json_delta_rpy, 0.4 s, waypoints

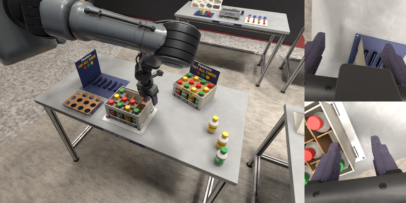R 362 -319 187, 25 1 -97, 3 -100 0, 50. L 576 392 285, 7 0 -100, 32 -95 2, 94. Base. Camera -164 -766 826, 56 46 -68, 64 -77 1

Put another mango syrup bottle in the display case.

{"right": {"position": {"x": 80.2, "y": -133.8, "z": 0.1}, "rotation": {"roll": -0.1, "pitch": -0.2, "yaw": -17.0}}, "left": {"position": {"x": -0.2, "y": 0.0, "z": -0.3}}, "base": {"forward": 0.0, "left": -0.1, "turn_left": 0.0}}
